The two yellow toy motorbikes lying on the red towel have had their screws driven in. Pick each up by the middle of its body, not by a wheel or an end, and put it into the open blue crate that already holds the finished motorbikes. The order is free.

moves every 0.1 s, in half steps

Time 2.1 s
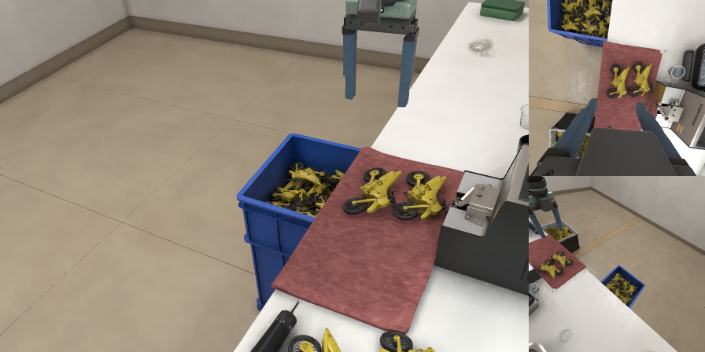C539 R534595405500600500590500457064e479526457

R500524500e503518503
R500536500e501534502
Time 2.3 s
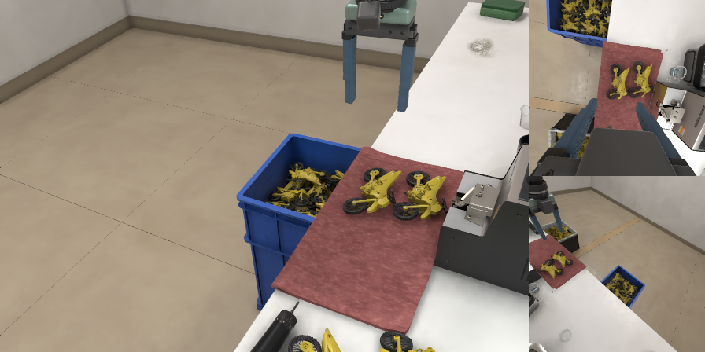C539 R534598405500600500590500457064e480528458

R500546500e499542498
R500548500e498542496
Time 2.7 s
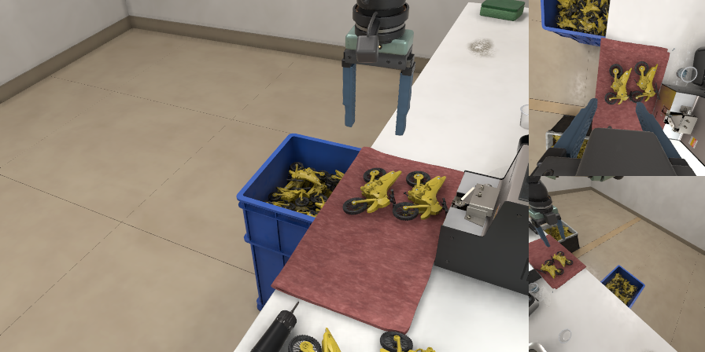C539 R534608405500600500590500457064e480537457

R500538500e500538500
R500536500e500538500
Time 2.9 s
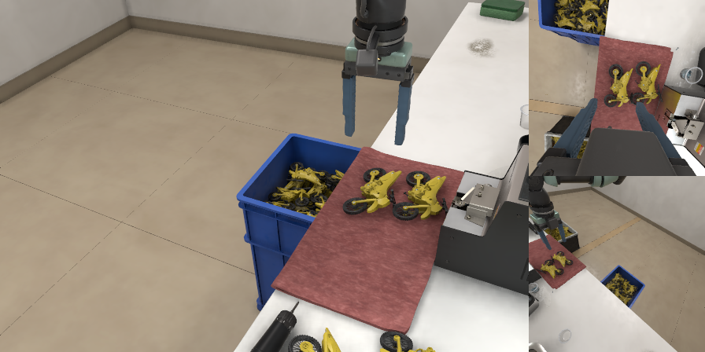C539 R534613405500600500590500457064e480541457

R500536500e501538502
R500538500e501540502
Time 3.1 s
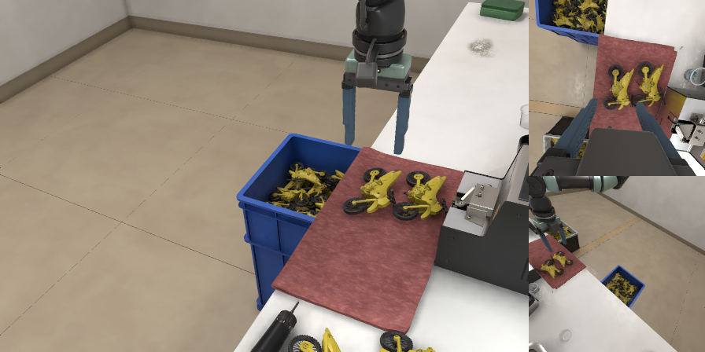C539 R534617405500600500590500457064e480545457

R500540500e500542500
R500536500e501540502
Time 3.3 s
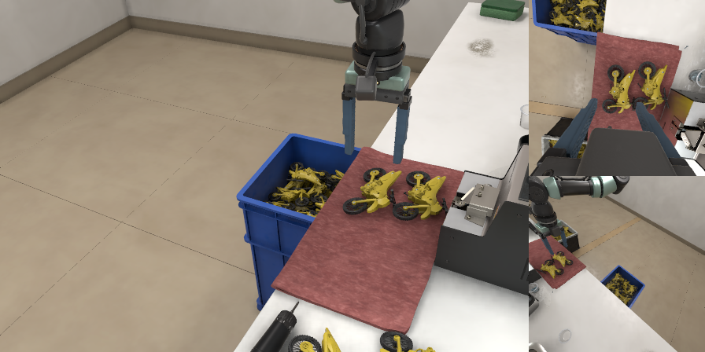C539 R534621405500600500590500457064e480550457

R500524500e503532503
Re501516502
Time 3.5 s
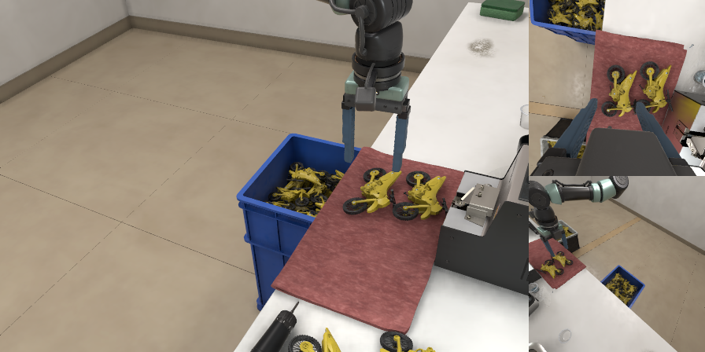C539 R534624405500600500590500457064e480554458

hold
R500502500
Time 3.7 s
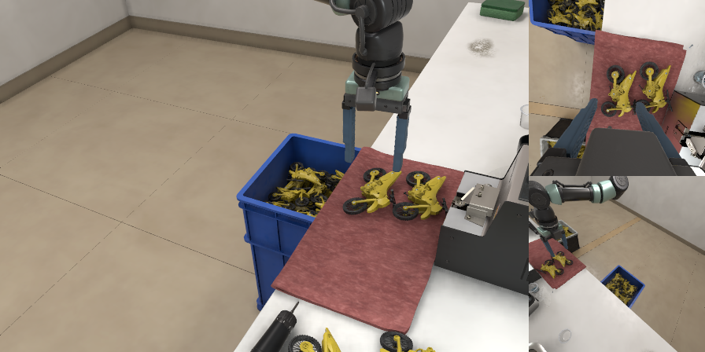C539 R534624405500600500590500457064e480554458

hold
hold
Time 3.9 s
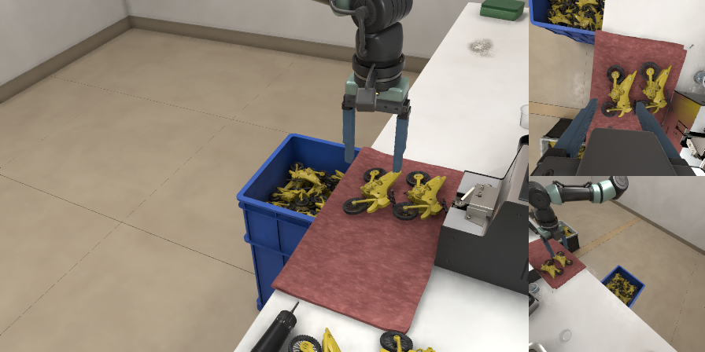C539 R534624405500600500590500457064e480554458

R504518500500498500496
R509536501
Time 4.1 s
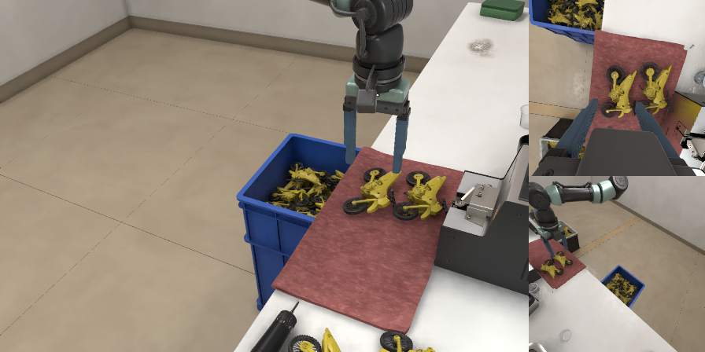C539 R534626405500600500591500458060e480554457

R507544501500498500500
R503546501500498500500
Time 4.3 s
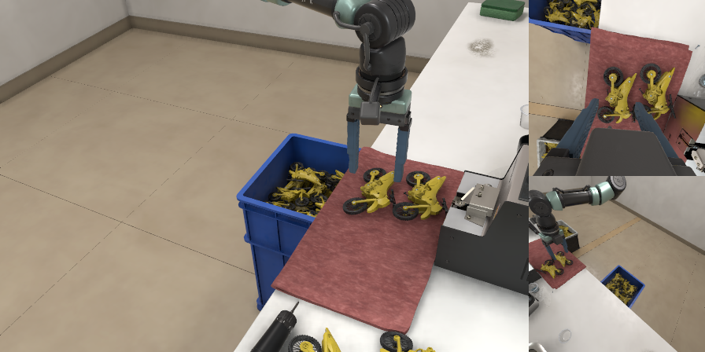C539 R535631406500600500591500458060e480555455

R500542500500498500500
R500534500
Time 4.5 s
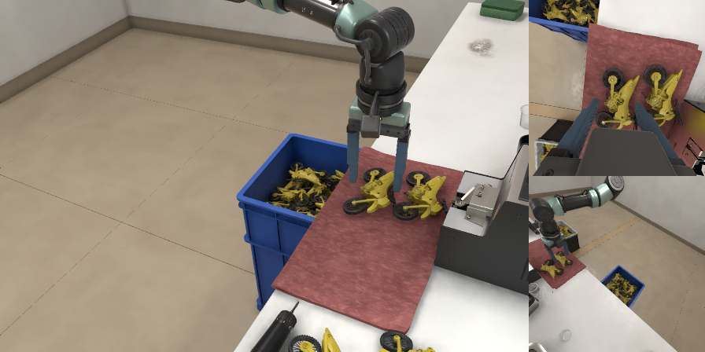C539 R535636406500600500591500459060e479556453

R500526500
R500518500
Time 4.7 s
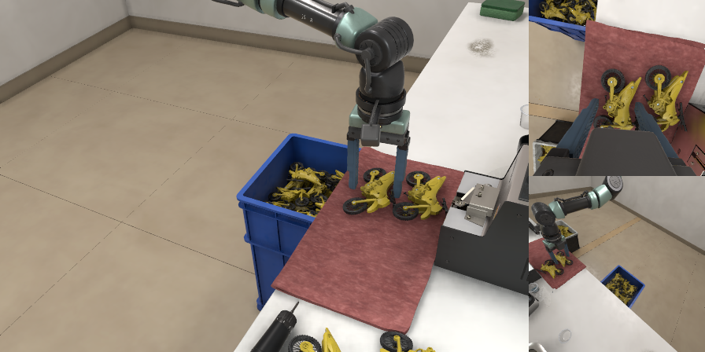C539 R535639406500600500591500459060e479557452

R500510500
hold
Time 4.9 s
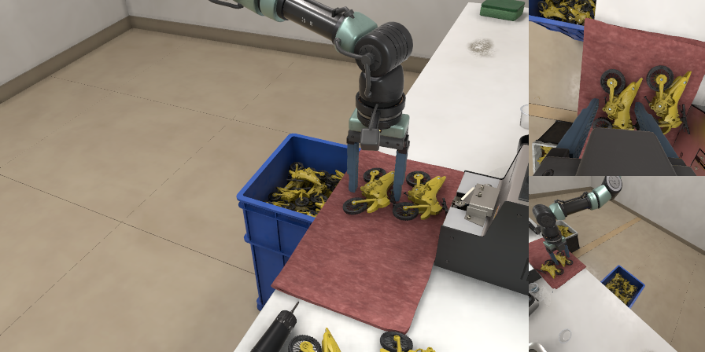C539 R535640406500600500591500459060e479557451

hold
R500500500500500500494
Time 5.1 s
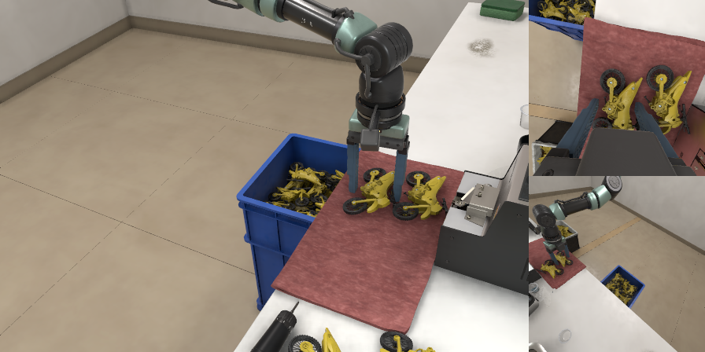C539 R535640405500600500591500459060e479557451

hold
hold
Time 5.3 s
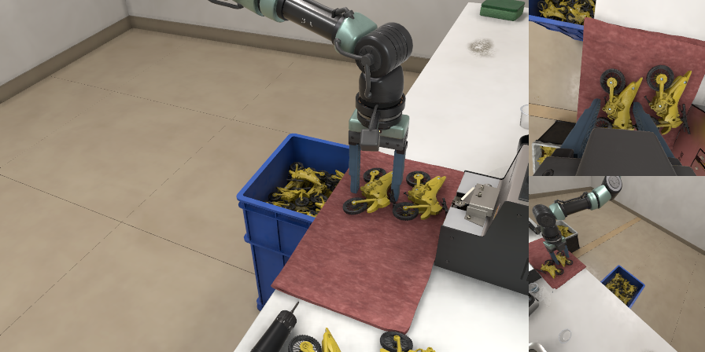C539 R535640405500600500591500459054e479557451

R502500499500500500494
hold
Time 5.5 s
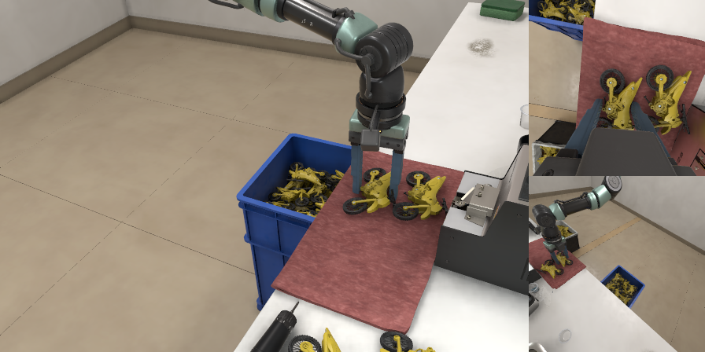C539 R535640405500600500591500459048e479557451

R500500500500500500494
hold
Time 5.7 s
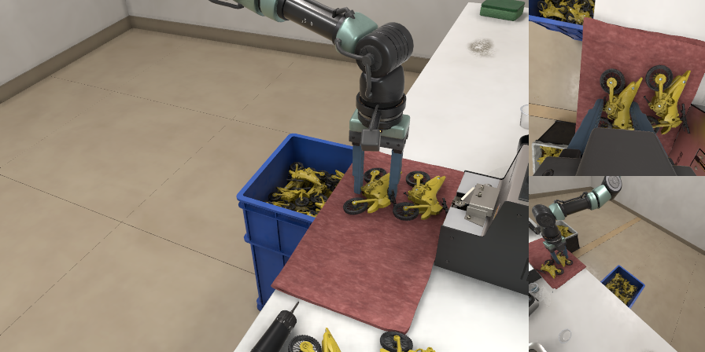C539 R535640405500600500591500459044e479557451

R500500500500500500494
hold
hold
